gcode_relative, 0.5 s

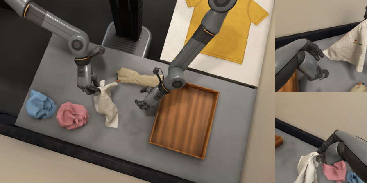R 587 107 257, 17 35 -92, 98 6 21, 0, tips 16 36 125, 24 50 125, 6 52 124, -13 48 121. L 545 307 164, -4 -57 -82, -100 8 0, 40, tips 17 -18 123, 26 -75 124, 6 -75 125, -15 -75 121. Base. Camera 721 349 1165, -19 -6 -98, -30 95 0

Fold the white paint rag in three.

T1 G91 G1 X-2.3 Y-0.2 Z73.2 A6.9 B-5.4 C-1.1 S0.0
T2 G91 G1 X0.0 Y0.0 Z0.0 A0.0 B0.0 C0.0 S40.9
